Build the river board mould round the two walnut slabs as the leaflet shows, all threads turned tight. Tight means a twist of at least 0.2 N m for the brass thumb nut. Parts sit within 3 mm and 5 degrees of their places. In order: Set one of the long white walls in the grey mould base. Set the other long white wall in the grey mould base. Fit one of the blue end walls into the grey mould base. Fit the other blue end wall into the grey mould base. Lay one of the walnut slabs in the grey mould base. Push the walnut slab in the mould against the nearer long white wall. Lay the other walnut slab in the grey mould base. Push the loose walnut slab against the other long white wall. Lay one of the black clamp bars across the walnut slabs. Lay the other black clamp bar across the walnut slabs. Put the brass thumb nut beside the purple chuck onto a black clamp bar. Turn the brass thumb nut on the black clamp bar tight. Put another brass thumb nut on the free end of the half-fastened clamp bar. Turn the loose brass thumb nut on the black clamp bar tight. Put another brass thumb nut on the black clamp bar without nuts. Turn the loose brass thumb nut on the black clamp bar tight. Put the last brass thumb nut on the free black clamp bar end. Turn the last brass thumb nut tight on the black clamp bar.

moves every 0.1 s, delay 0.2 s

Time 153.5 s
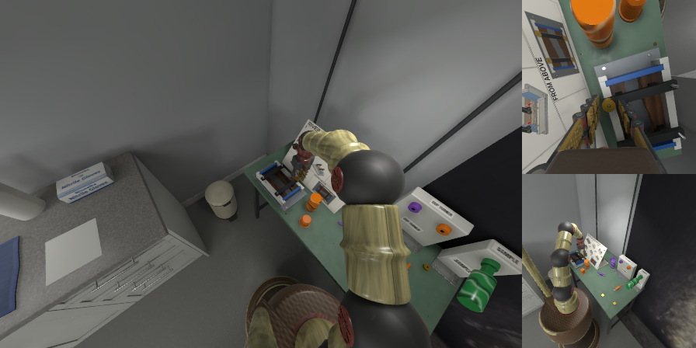C557 R547697373500600501408500461039e547566287

hold
R500487498
R500474498500500500505
R502461495
R505458488500499500500
R510460480500495500500
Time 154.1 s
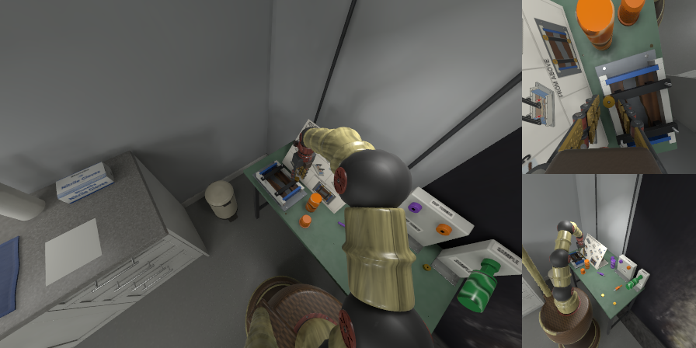C557 R547688372500600501408500461039e547562283

R514467472500490500500
R519478462500483500500
R522487455499475500500
R525495448499467500500
R527499446499462500500
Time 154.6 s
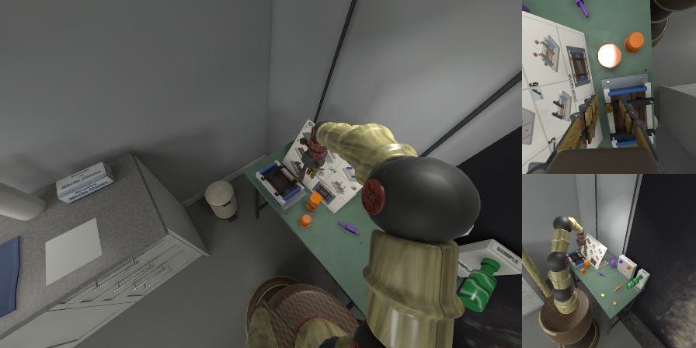C557 R555674357500600501420501440044e550549267

R528500444499459500500
R528500444499459500500
R528501444499459500500
R528501443499459500500
R527500444499459500500
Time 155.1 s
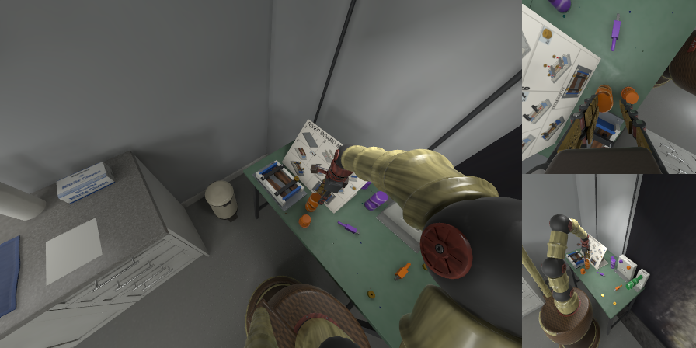C557 R570675329499600501480501402044e554541248

R527500444499459499500
R528501444499459499500
R528501444499459499500
R528501444499459500500
R528500444499459500500
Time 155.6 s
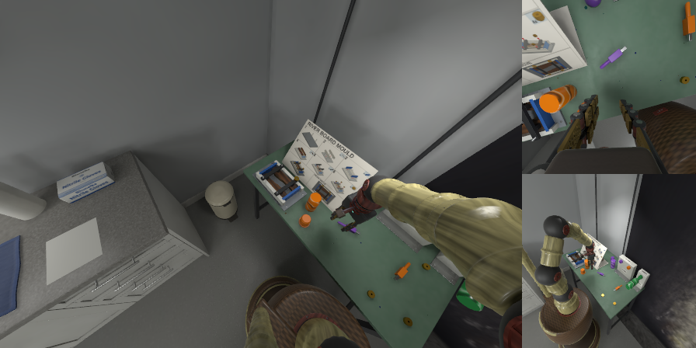C557 R584676301499600501551501414044e554536230

R528500444500459499500
R528500444500459499500
R528501444499459499500
R528501445499460499500
R527504447499463499500
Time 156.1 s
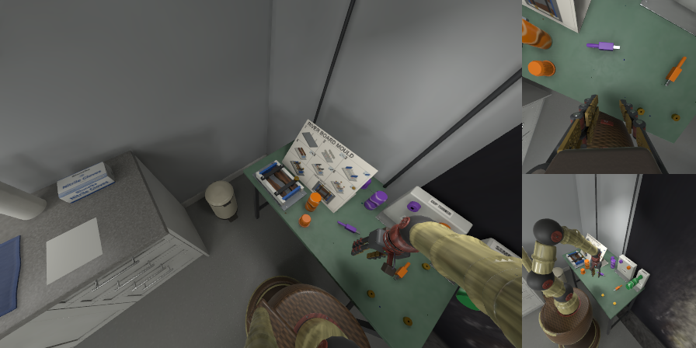C557 R599677273499600501596501472044e551534216

R525508451499468499500
R521516458499477499500
R518524466499485499500
R513532476499492499500
R508536484
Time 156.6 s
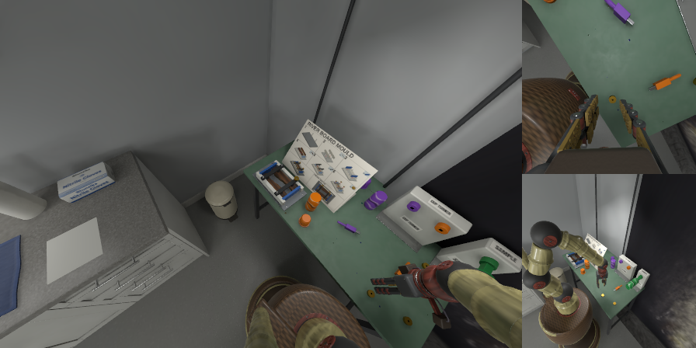C557 R611684250499600501598501521044e554535215

R504531492499499499500
R502522496
R500510498
hold
R499499499
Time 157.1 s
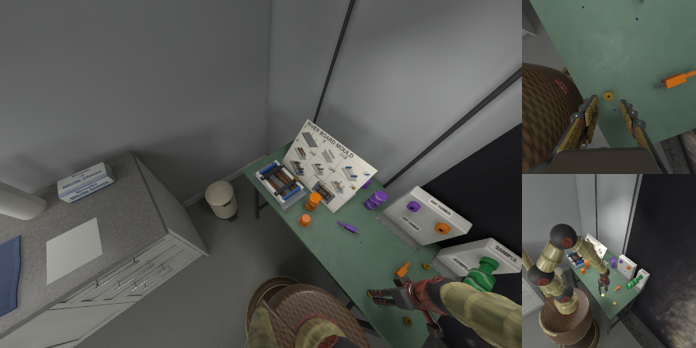C557 R613698245499600500597501525044e565540220

hold
hold
hold
R500499500
R500500500
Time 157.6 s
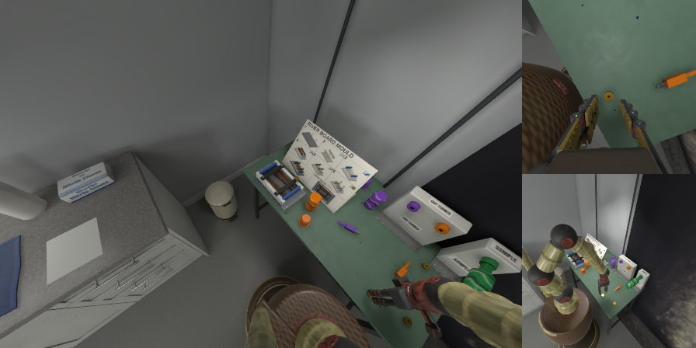C557 R613698246500600500597500525044e565540220

R500500500
hold
hold
hold
R499507499
R499517499
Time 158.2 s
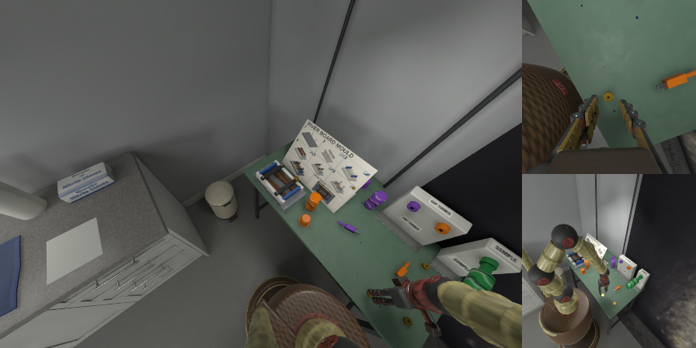C557 R613699246500600500597500525044e566540220

R499525499
R500526499
R500522499
R499516498
R499508499
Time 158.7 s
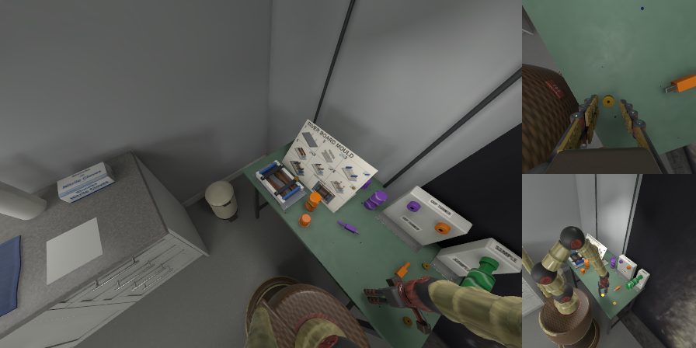C557 R613710246499600500597501525044e576546225

hold
hold
R500498499500500500460
R500498499500500500460
R500498499500500500460
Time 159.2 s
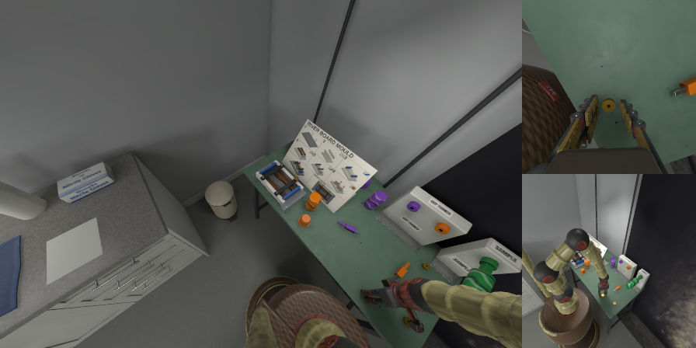C557 R613713246500600500597500525044e578548226

hold
hold
R500499499500500500462
hold
hold
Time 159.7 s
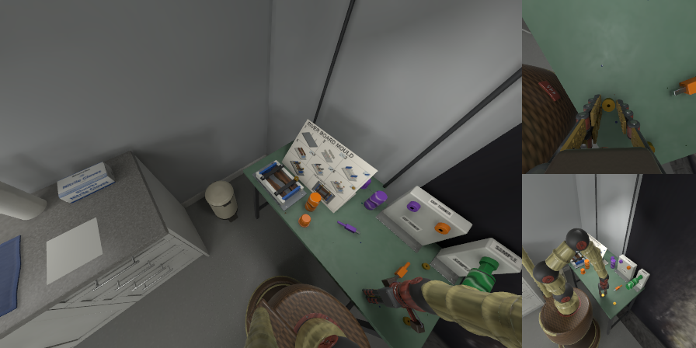C557 R613713246500600500597500525025e578547226

hold
hold
hold
hold
R499488500
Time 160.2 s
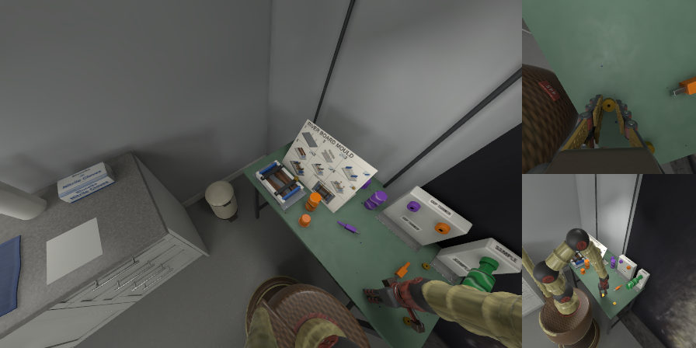C557 R613713246500600500597500525025e578547226

R497477503
R489472511500497499500
R479476521500493500500
R470482534500483500500
R463488544500473501500
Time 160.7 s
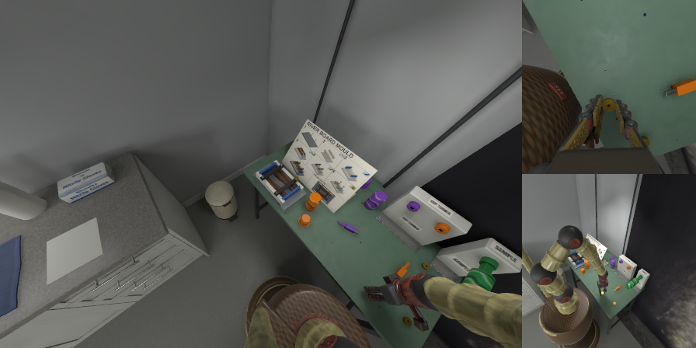C557 R609703251501600500596499529025e568542224

R460490548501465501500
R459490547501461502500
R459490546501460502500
R459490546501460502500
R460491546501459502500
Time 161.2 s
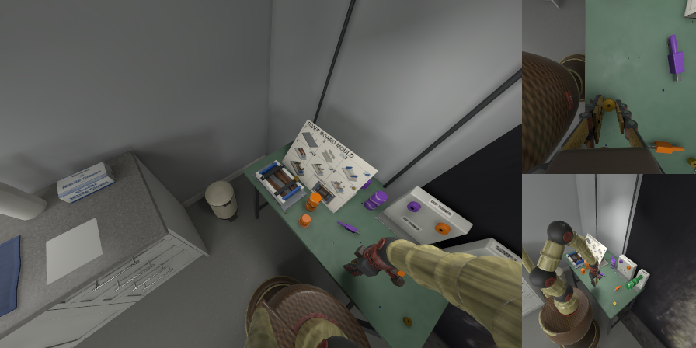C557 R589698274502600499562500578025e558540229

R460490547501459502500
R460490547501459502500
R460490546501459502500
R460490546501459502500
R460490547501460502500
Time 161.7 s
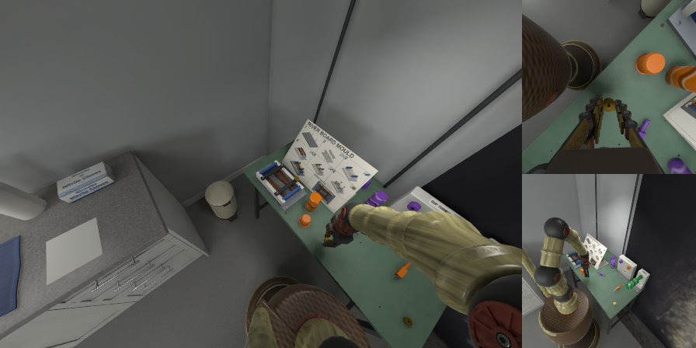C557 R568693298502600499494501600025e552540238

R459490547501460502500
R459490547501459502500
R460490547501459502500
R460490547501459501500
R460490547501459501500
